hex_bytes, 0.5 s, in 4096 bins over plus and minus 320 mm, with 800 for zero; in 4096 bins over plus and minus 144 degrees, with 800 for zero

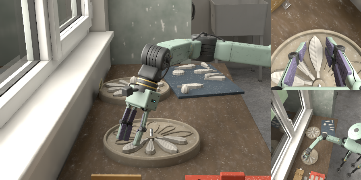R -30 520 1139, -33 89 -31, -69 0 72, 45. Base. Camera 582, -1 31 95, 100 3 0

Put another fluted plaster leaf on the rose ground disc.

69D99A5D6779822829AB4800800800
